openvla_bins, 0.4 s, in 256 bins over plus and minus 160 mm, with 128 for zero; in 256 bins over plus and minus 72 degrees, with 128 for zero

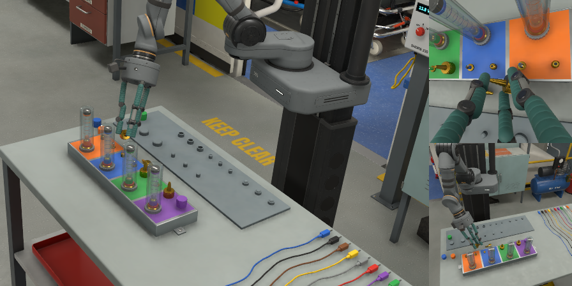R -241 -33 1828, -22 98 -3, -97 -21 15, 32. Base. Camera 990, 9 -86 -50

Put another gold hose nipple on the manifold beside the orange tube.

98 107 136 80 137 122 45 128 128 128
